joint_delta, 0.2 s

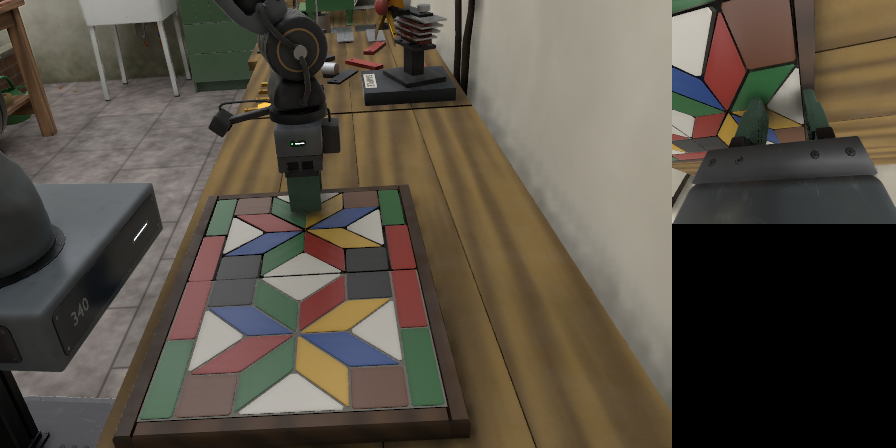R joints -21 21 122 0 37 15, 412 138 26, 0 0 -100, -11 99 0, 44. Torso joints 329. Camera 541 -528 365, -12 86 -50, 99 10 -6

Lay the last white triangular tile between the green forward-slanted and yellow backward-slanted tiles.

R500469502500529500540
